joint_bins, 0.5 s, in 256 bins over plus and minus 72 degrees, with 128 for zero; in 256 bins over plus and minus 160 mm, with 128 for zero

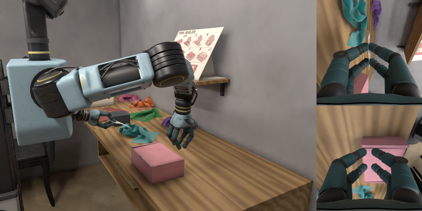R joints 110 29 -124 90 114 -61 -130, 510 -108 151, 0 14 -99, -100 1 0, 8, tips 18 -12 131, 19 12 131, -19 12 131, -19 -12 131. L joints 66 107 -123 136 -60 -42 -50, 392 371 131, 94 -1 -34, 34 0 94, 0, tips 19 4 130, 19 -7 131, -19 -6 131, -19 6 131. Torso joints 722. Base. Camera 1 -881 528, 46 86 -24, 88 -47 0

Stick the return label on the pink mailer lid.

128 128 128 128 128 128 128 18 128 128 128 128 128 128 128 128 128 128 128 128 122 73 133 130 154 78 107 1 128 128 128 128 128 128 128 128 128 128 128 128 128 128 128 128
